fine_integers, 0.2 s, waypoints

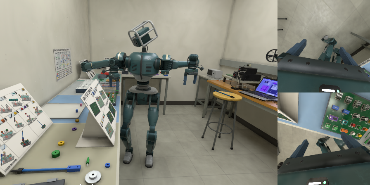R 295 -201 165, 0 0 -100, -69 -72 0, 110. L 162 426 224, 0 -1 -100, 66 -75 1, 110. Base. Camera 1475 204 500, -94 -15 -29, -17 98 5
29505,-20057,16527,-29113,11711,20,10992,16152,42595,22372,29308,11106,-11,11000,0,0,0

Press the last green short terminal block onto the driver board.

done
